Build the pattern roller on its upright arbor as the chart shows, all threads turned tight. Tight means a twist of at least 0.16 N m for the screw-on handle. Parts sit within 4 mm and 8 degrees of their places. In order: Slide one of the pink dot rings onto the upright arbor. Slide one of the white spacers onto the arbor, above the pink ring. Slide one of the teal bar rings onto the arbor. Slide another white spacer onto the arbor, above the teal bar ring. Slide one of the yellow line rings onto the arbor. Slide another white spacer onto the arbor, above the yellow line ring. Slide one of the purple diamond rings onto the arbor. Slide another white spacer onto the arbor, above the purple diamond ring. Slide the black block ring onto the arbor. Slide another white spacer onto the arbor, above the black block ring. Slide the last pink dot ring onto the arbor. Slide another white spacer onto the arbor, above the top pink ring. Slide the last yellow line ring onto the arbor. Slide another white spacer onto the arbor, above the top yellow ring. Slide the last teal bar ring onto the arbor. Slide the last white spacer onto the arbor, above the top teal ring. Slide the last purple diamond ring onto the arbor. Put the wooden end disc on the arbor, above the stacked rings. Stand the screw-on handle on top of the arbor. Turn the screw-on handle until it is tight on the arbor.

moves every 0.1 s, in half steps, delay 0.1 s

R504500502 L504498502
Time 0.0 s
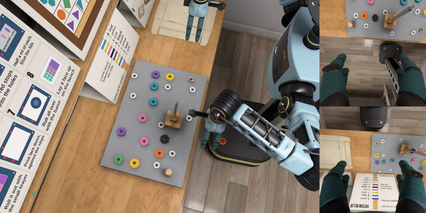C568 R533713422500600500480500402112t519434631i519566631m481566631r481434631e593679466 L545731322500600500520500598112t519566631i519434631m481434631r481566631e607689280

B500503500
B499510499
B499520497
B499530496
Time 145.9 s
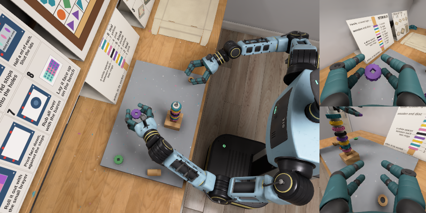C568 R538787405417537458455500589036t519474631i519526631m481526631r481474631e661764434 L479753349456538581588500548034t519525631i519475631m481473631r481528631e560775274

R515556540 L614408521500508500500r500491498
L622426523502508499500m500509498r500490498
L631454522502508499500
L631482522r500489498
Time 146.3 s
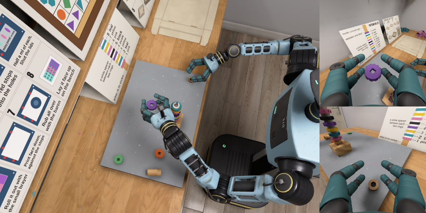C568 R540796412416537461458501591036t519474631i519526631m481526631r481474631e663766431 L497739352458538583589500545034t519525631i519475631m481473631r481528631e561776276

L619504521500506500500
L597516516m500510497
L565516510r500488497
hold
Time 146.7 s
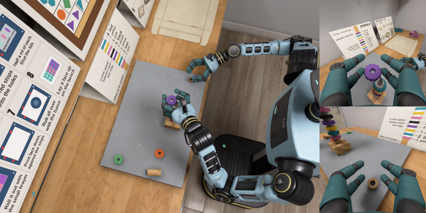C568 R540796412416537461458501591036t519474631i519526631m481526631r481474631e663766431 L514739356460537584590500543034t519525631i519475631m481473631r481527631e567780276

Lm500511497
Lr500487497
hold
Lm500512497
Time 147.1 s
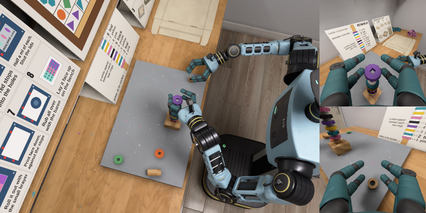C568 R540796412416537461458501591036t519474631i519526631m481526631r481474631e663766431 L517740356461538584591500542034t519525631i519475631m481473631r481527631e568781276

Lr500486497
hold
R501498497 Lm500513497
hold
Lr500485496
Lm500514497
hold
Lr500484496
Lm500515497
hold
R501506497 L501506497r500484496
R502516496503500501500 L501518497500504500500m500516496
R502528496 L500532496
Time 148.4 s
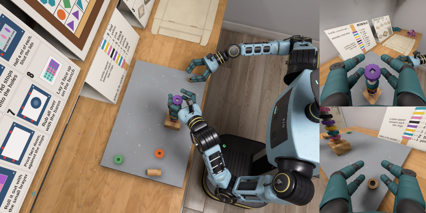C568 R540797412416537461458500591036t519474631i519526631m481526631r481474631e662766431 L517741356461538584591500542034t519525631i519475631m481473632r481526631e569781275

R503536498 L500542496m500517496r500483495
R503536498 L501546497
R502530499 L502548499
R501522497 L502540499m500518495
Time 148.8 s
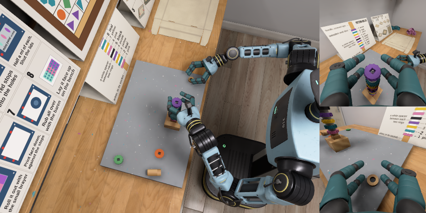C568 R540803412416538461458499591036t519474631i519526631m481526631r481474631e662769428 L517748356462538585591500541034t519525631i519475631m481473632r481526631e573784272

L501526497r500482495
hold
hold
R502502499 Lm500519494
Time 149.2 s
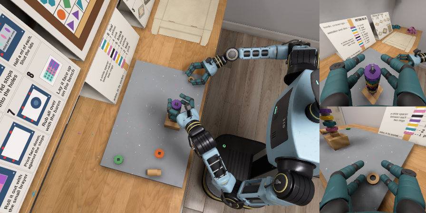C568 R540804412416537461458500591036t519474631i519526631m481526631r481474631e662770427 L517751356462538585591500541034t519525631i519475631m481473632r481526631e575785271

hold
Lr500481494
Rt500505500i500495500m500495500r500505500 Lt500512500i500488500m500507497r500493497
R503502501 L500500500m500505497r500495497
Rt500505500i500495500m500495500 Lm500503497r500497497
Rt500503500i500496500m500496500r500506500 L501498502m500502498r500499498
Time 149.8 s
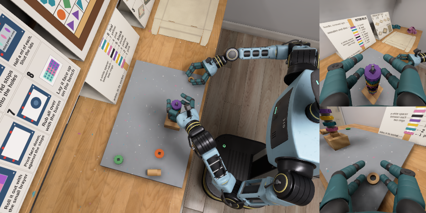C568 R540804411416537461458500591028t519478631i519522631m481523631r481474632e662770427 L517751356462538585591500541053t519535631i519466631m481473630r481527630e575785271

Rt500502499i500497499m500497499r500505499 L508494486m500500499r500500499
Rt500507498i500490497m500489497r500513497 L519486458m500498500r500502500
Rt500511496i500484494m500483494r500520493 L518496423m500497501r500503501
Ri500485494m500484494r500521493 L510520395m500495501r500504501
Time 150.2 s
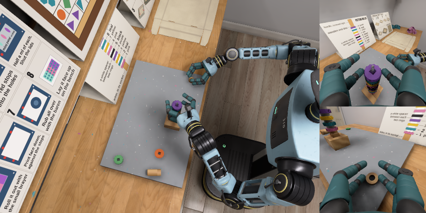C568 R541804411416537461458500591017t519483630i519516630m481517630r481475632e662770427 L518750353462538585591500541057t519537631i519464631m481471629r481529629e577785268

R500490500t500495502i500506503m500504502r500505500 L494548384m500493501r500507501
R500470500i500511504m500505502r500506499 L480572381500502500500m500494501r500506501e577512420
R497440495t500492503m500505502r500507500 L472582390498498497500m500495501e570506434
R492410484500498500500m500502501r500506499 L469580404493488488500
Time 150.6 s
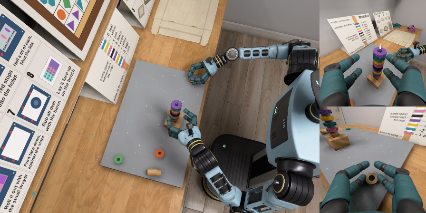C568 R540802412416538461458500591017t519482631i519515630m481520632r481478631e662768429 L517758336463538585592500540058t519537631i519463631m481465631r481535631e587787256

R487386471500494500500i500503501m500501500r500505499 L472568423487480480500
R479374459500492500500m500499500r500504499 L473554441480472472500r500501500
R474372450500492500500m500498499 L475542456477468467500
R470372443498492501500m500497499 L477534467476466465500
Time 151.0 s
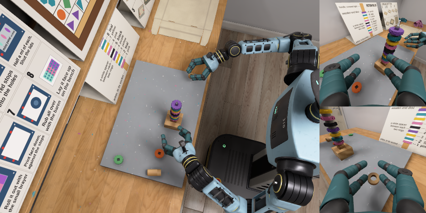C568 R538785408417538459456500590022t519481631i519519631m481523632r481481631e659761437 L512768324459547578587494549058t519537631i519463631m481463631r481536631e589787252

R471374438498490501500m500496498 L479530470476466465500
R470376432499490503500m500495498 L482528471476466465500
R468380426501490502500 L483528473476464465500
R466384422501490502500m500495499 L483526476476464465500
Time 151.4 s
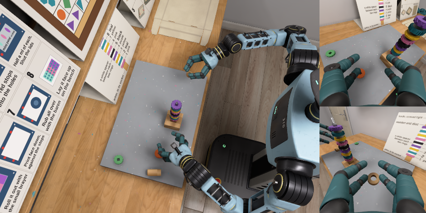C568 R533766398419538455452500587023t519481631i519519631m481522631r481481631e649759442 L509774319457564564574485565058t519537631i519463631m481463631r481537631e583786253

R465390416500490500500m500495499r500503499 L483526476476466465500
R465394409498490501500m500494499 L482526474476466465500
R463404398498490501500 L482526474476466465500
R461416388498490501500m500494499 L482526474476466465500
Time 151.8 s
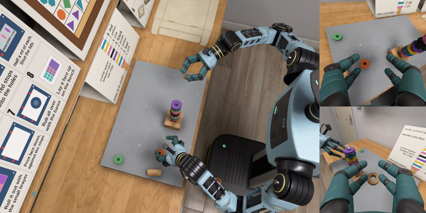C568 R527749385421538451448500585023t519481631i519519631m481521631r481480631e630760442 L506779315460579547558482580058t519537631i519463631m481463631r481537631e576783257

R460436379500490500500 L482526474477466467500
R461458371m500494499 L483528473477466467500
R465482378501494502500r500504498 L483528473476466465500e449470508
R469500392 L483528473476466465500e443460491
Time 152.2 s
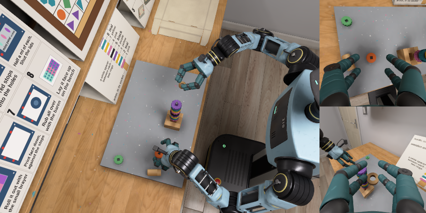C568 R520740367423538448444500583023t519481631i519519631m481520631r481479632e609763434 L503783311469590530539483591058t519537631i519463631m481463631r481537631e569780260

R478510422r500505498 L481528469476466465500e440452478
R488510451m500494498 L482528467477466467500e442448475
Rr500506499 L480530463479466466500e444446478
L478532460479466466500e448444480
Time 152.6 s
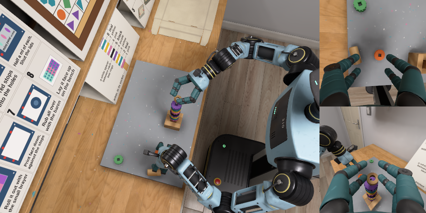C568 R517741356424538448443499582023t519481631i519519631m481520631r481479631e603765428 L500789306483598514519490598058t519537631i519463631m481463631r481537631e560773257

L476532454481468469500e452446480
Rr500507498 L472530447484476477500e464452475
L477524451489484486500e475464475
Rr500508498 L485514465495492491500
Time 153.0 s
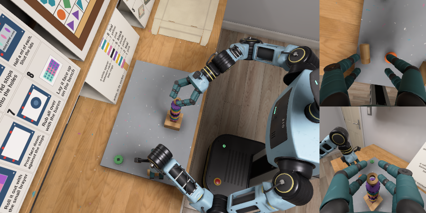C568 R517741355424538447443499582023t519481631i519519631m481519631r481479631e602765428 L496794299498600502502498600058t519537631i519463631m481463631r481537631e554765253

L494506483498496497500
R503498501r500508498
Rr500508498
Rr500508498
